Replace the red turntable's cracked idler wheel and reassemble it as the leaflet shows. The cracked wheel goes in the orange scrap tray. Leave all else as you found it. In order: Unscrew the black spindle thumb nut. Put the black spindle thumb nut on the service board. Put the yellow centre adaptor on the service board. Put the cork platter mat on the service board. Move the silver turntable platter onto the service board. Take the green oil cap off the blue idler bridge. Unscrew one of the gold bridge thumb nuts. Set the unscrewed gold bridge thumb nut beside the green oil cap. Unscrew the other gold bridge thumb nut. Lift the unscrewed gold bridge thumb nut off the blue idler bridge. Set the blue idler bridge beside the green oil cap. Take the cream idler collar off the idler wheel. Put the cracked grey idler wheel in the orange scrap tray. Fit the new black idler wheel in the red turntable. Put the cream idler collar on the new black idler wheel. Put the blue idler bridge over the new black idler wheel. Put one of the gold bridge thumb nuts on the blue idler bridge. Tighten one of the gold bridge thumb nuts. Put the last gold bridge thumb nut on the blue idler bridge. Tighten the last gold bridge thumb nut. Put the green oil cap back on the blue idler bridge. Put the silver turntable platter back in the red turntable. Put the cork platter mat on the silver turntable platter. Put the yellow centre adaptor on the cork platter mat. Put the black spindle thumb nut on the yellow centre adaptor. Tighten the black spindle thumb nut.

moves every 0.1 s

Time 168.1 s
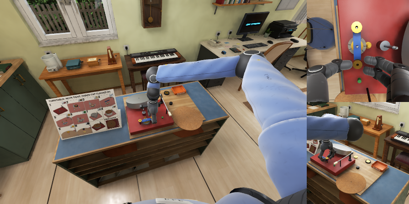C547 R496683382496600500481499598027t500475659i515525660m485524660e602570368 E493546

R500500499e498487502
Rt500505500i500495500m500495500e498487502
R499500499500499500500t500499500i500495500m500495500
R499499500500498500500i500495500m500495500e501496500
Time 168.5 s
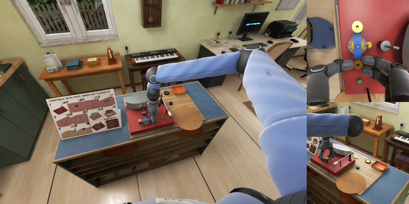C547 R496683382496600501480499598019t500477659i515519660m485519660e601565369 E493546

R499499500500494500500i500495500m500495500e501496500
R499499499501478500500i500495500m500495500
R499499498502461500500t500500499i500494499m500495499e498492501
R499498498502452500500t500502499i500499499m500499499
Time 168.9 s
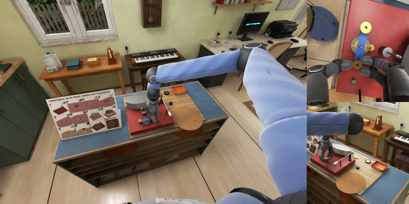C547 R496684382495600501451497587016t500475659i515515661m485513660e600563369 E493546

R499498498502451499500t500506498i500497498m500498499e496488502
R500498498502451499500t500508497i500494497m500496498
R500498498502450499500t500509496i500492496m500494497
R500498498502450500500e496486502
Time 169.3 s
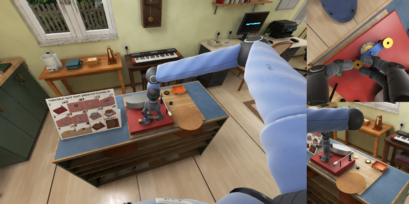C547 R496683382496600501406496533013t500478659i515515661m485513660e599557370 E493546

R499498498502452500500m500494496
R499498499502455499500i500492496
R500498499502456499500e500500500
R500498498502454500500
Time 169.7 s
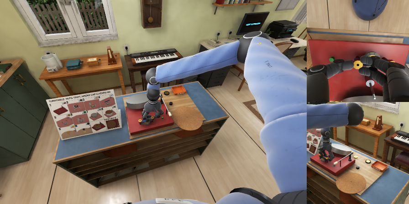C547 R496684382496600501406496466013t500479659i515515660m485513660e597553370 E493546

R500498498502452500500e499492500
R500498499502451499500
R500498499502451499500e495486501
R500498498502451499500
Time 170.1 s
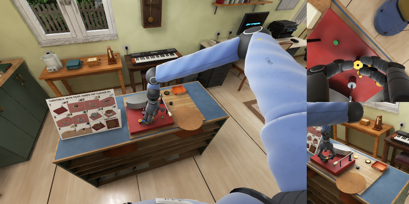C547 R496684382496600500444498417012t500479659i515515660m485513660e595549371 E493546

R500498499502451500500e493484501
R500498499502450500500
R500498499502450500500
R500498499502451500500
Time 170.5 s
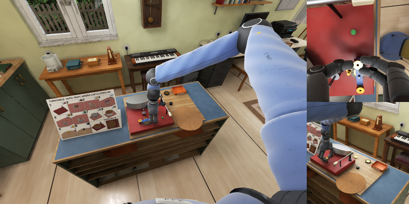C547 R496684381496600500513501401013t500478659i515514660m485513660e592543372 E493546

R500498499502451500500e494485500
R500498499503450500500
R500497499503449499500
R500498499502449499500e491483500
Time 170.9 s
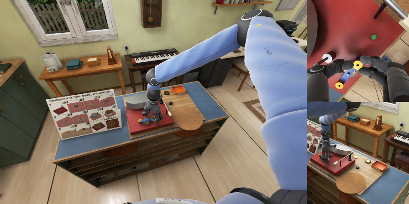C547 R496684381496600501582504442012t500478659i515514660m485513659e588536372 E493546

R499498499502449500500
R499498499502449500500e489485500
R500498500502448499500
R499498499502461499500
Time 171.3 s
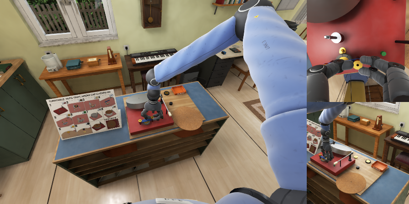C547 R496684381496600501599504514012t500478659i515514660m485513659e583529372 E493546

R499499499501482500500
hold
Rt500506497i500494497m500496498
Rt500505498i500495498m500497499
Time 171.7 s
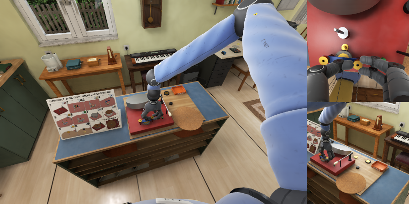C547 R496684381496600501595504530012t500478659i515514660m485513659e582527372 E493546

R499497499500500500500
R499496499e507504499
R499495499i500495497e510508499
R500495498e510511500
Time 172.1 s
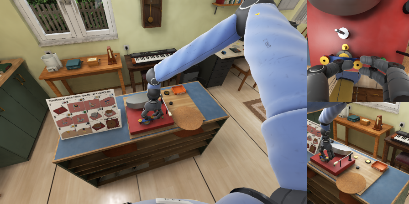C547 R496682382496600501595504530013t500478659i515514660m485513660e584528371 E493546

R499495499e508507500
Re502506501
hold
hold
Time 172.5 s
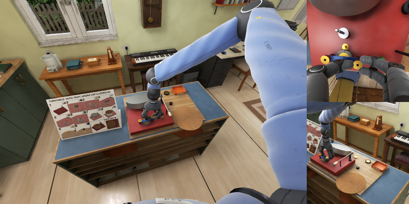C547 R496683382496600501595504530013t500478659i515514660m485513660e585530371 E493546

hold
hold
R501493498500506500500e511511499
R503489497499514500500e519519498
